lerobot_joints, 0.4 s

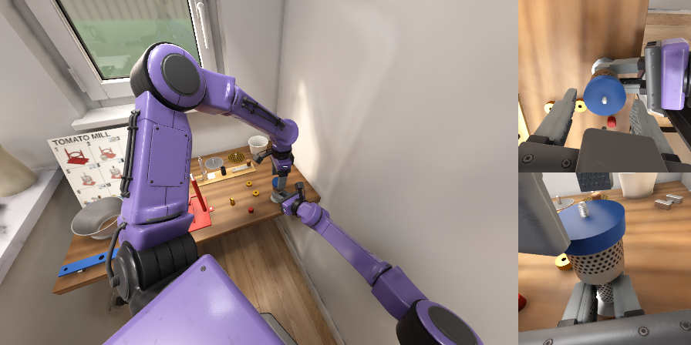R joints 68 -12 81 54 118 11 -51, 505 320 35, 21 90 -37, 97 -22 0, 22. L joints 149 26 5 103 -17 -59 -5, 502 323 130, 0 0 -100, -56 -83 0, 68. Torso joints 685. Head 43 44. Camera 110 56 624, 52 49 -70, 69 -73 0
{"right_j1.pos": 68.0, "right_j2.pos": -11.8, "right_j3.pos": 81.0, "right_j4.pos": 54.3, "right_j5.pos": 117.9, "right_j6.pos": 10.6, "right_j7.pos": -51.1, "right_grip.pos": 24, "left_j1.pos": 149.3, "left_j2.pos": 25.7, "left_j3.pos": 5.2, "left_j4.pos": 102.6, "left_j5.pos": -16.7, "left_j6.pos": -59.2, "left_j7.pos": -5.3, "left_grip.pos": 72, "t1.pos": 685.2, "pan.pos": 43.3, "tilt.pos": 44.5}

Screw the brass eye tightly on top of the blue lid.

{"right_j1.pos": 67.8, "right_j2.pos": -11.7, "right_j3.pos": 81.1, "right_j4.pos": 54.3, "right_j5.pos": 117.9, "right_j6.pos": 10.6, "right_j7.pos": -51.3, "right_grip.pos": 14, "left_j1.pos": 156.7, "left_j2.pos": 19.9, "left_j3.pos": -7.9, "left_j4.pos": 111.6, "left_j5.pos": -8.5, "left_j6.pos": -50.9, "left_j7.pos": 18.4, "left_grip.pos": 72, "t1.pos": 685.2, "pan.pos": 43.3, "tilt.pos": 44.5}
